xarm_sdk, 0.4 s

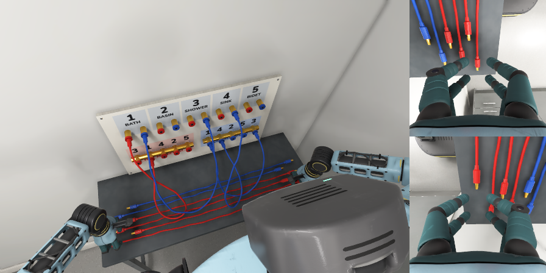R 312 -351 65, 0 0 -100, 100 0 0, 28, tips 19 -22 131, 19 22 131, -19 22 131, -19 -22 131. L 324 384 95, -1 0 -100, -100 4 1, 28, tips 19 22 131, 19 -22 131, -19 -22 131, -19 22 131. Base. Camera 53 144 970, 55 -18 -82, -29 -96 1
right.set_servo_cartesian([312.3, -351.5, 65.5, -179.9, 0.1, 90.2])
right.set_gripper_position(213)
right.move_thumb(18.7, -21.9, 130.9)
right.move_index(18.6, 22.3, 130.9)
right.move_middle(-18.6, 22.5, 130.9)
right.move_ring(-18.6, -22.2, 131.0)
left.set_servo_cartesian([324.3, 383.9, 94.6, 179.7, -0.2, -92.5])
left.set_gripper_position(213)
left.move_thumb(18.6, 22.2, 130.9)
left.move_index(18.6, -22.0, 130.8)
left.move_middle(-18.6, -22.2, 131.0)
left.move_ring(-18.6, 22.0, 131.1)
base.move(0.0, 0.0, 0.0)

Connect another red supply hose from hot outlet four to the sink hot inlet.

right.set_servo_cartesian([310.9, -290.9, 40.4, -180.1, 0.0, 89.1])
right.set_gripper_position(210)
right.move_thumb(18.7, -21.7, 130.9)
right.move_index(18.6, 22.0, 130.8)
right.move_middle(-18.6, 22.8, 131.2)
right.move_ring(-18.6, -22.7, 131.1)
left.set_servo_cartesian([324.9, 389.2, 43.5, 180.0, 0.0, -91.1])
left.move_thumb(18.6, 22.0, 130.8)
left.move_index(18.6, -22.3, 130.6)
left.move_middle(-18.6, -22.8, 130.8)
left.move_ring(-18.6, 22.7, 130.8)
